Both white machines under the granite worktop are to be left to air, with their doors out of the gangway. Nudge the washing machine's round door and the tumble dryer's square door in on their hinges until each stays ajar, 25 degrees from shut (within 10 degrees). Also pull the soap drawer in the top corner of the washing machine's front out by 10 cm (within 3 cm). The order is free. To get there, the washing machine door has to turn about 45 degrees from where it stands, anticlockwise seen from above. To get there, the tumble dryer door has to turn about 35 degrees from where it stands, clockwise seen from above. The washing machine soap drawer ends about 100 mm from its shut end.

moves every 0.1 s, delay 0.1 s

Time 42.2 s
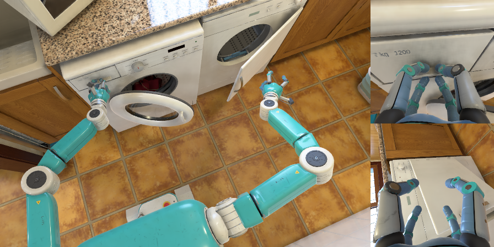C572 R603742381536540584424565502066t500460623i539500623m500539623r461500623e603685276 L404733376480534592564433539018t500515623i515500623m500484623r485500624e379700265

L500500501t500501500m500505500r506500500
Lm500505500r506500500
Lm500506500
Lt500499499m500502499r503500498
Lt500487493i483500491m500518489r519500487
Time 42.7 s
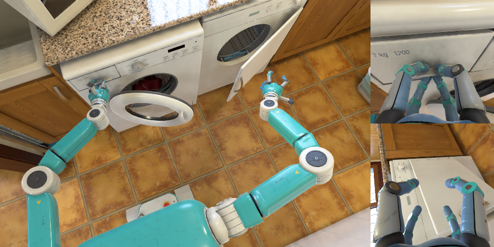C572 R603742381536541584424565502066t500460623i539500623m500539623r461500623e603685276 L404733376480534592564433539014t500516623i516500623m500489624r490500625e379700265

L500499499t500475484i468500476m500532473r534500471
L502499494t500470476i459500462m500539459r540500457
L505499487t500471478m500538461r539500459
L509499477i460500463r539500459
L511499471i461500465
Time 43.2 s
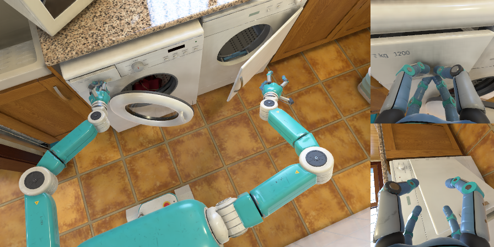C572 R603742381536541584424565502066t500460623i539500623m500539623r461500623e603685276 L406733371480533592564433538008t500512621i515500622m500491623r491500623e376700264

L512499468e484493494
L512499469e487488495
L511499472e491487497
L509499475t500478485i468500475m500532472r533500471e493488497
L507499480t500492496i487500494m500513493r513500493e496491498
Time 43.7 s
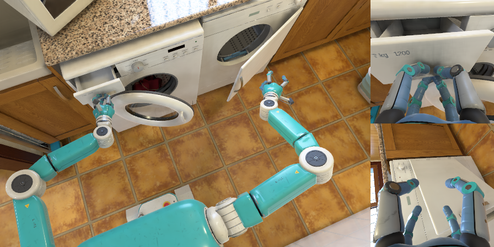C572 R603742381536541584424565502066t500460623i539500623m500539623r461500623e603685276 L412733356480532592564433538008t500512621i515500622m500491623r491500623e369695261

L505499485t500501500i501500500m500499500r499500500e498493499
L503499492t500502500i502500500m500498500r498500500
Lt500502500i503500500m500498499
Lr499500499
Li501500500
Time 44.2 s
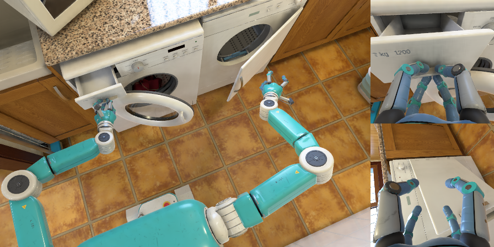C572 R603742381536541584424565502066t500460623i539500623m500539623r461500623e603685276 L413734352480534592564433539014t500516622i517500622m500488623r489500623e369693261

L501498498t500503499i503500500m500496500r496500499
L503498493t500514500i511500500m500484500r481500499
L506497486t500517501i510500501r483500500
L510494476t500511501i507500501r487500501e496494498
L513491468t500501501r495500501e496491498
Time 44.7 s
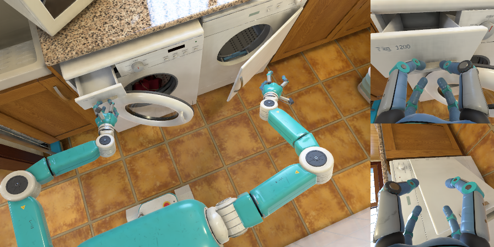C572 R603742381536541584424565502066t500460623i539500623m500539623r461500623e603685276 L416733346480534592564433539043t500531623i527500623m500474623r473500623e367692260

L514486464e495489497
L514481466i501500500
L511481473
L508485482
L504491491
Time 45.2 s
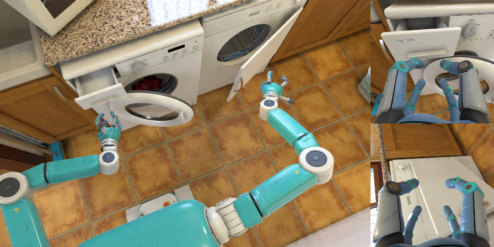C572 R603742381536541584424565502066t500460623i539500623m500539623r461500623e603685276 L422726331480534592564433539043t500528623i528500623m500472623r472500623e366687259

hold
hold
hold
hold
hold
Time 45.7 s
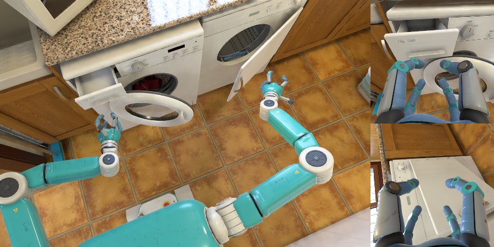C572 R603742381536541584424565502066t500460623i539500623m500539623r461500623e603685276 L422725330480534592564434539042t500528623i528500623m500472623r472500623e366686259

hold
hold
hold
hold
hold
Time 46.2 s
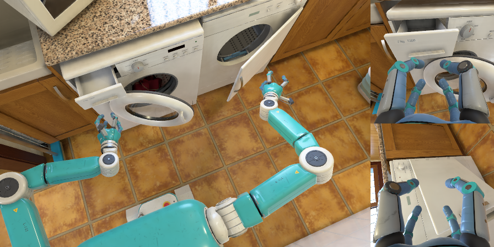C572 R603742381536541584424565502066t500460623i539500623m500539623r461500623e603685276 L422725330480534592564434539043t500528623i528500623m500472623r472500623e366686259

hold
hold
hold
hold
hold
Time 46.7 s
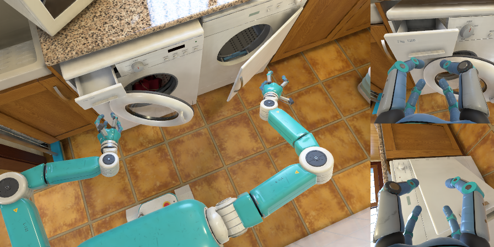C572 R603742381536541584424565502066t500460623i539500623m500539623r461500623e603685276 L422725330480534592564434539043t500528623i528500623m500472623r472500623e366687259

done
